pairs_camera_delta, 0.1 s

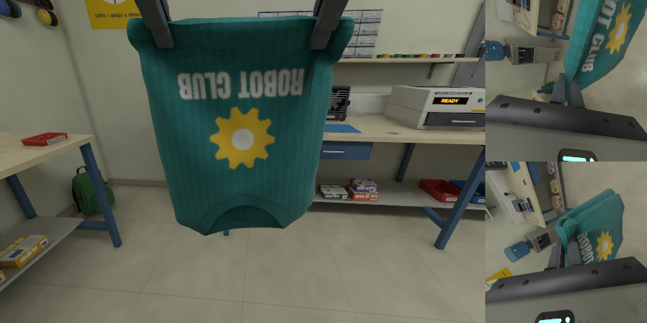R 95 -160 255, 0 34 94, 0 94 -34, 7. L -98 -161 254, 0 34 94, 0 94 -34, 7. Base. Head 0 24. Camera 1196, 0 -91 -41

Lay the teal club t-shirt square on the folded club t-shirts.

R: position x=+0 y=+0 z=+0 rotation rx=+0.0 ry=-0.1 rz=-0.1 grip=-2 | L: position x=+0 y=+0 z=+0 rotation rx=+0.0 ry=-0.1 rz=-0.1 grip=-1 | base forward=-39 left=-2 turn_left=+3.3 | head pan=-0.1 tilt=+0.1
